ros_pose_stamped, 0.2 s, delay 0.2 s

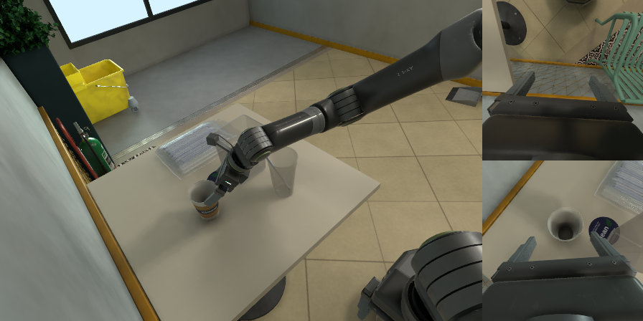R 564 -626 152, 38 -50 -78, -79 -62 1, 110. L 592 -96 267, 0 0 -100, 0 100 0, 110. Camera 789 -114 743, -39 -62 -68, -77 63 -13
right_pose: {position: {x: 0.5637, y: -0.6265, z: 0.1525}, orientation: {x: 0.848, y: -0.412, z: 0.298, w: 0.149}}
right_gripper: {position: 0.1100}
left_pose: {position: {x: 0.5925, y: -0.0955, z: 0.2672}, orientation: {x: 0.001, y: -1.000, z: -0.001, w: 0.001}}
left_gripper: {position: 0.1100}

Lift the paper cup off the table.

right_pose: {position: {x: 0.5656, y: -0.6321, z: 0.1448}, orientation: {x: 0.839, y: -0.423, z: 0.306, w: 0.152}}
left_pose: {position: {x: 0.5923, y: -0.0953, z: 0.2671}, orientation: {x: 0.001, y: -1.000, z: 0.000, w: 0.001}}
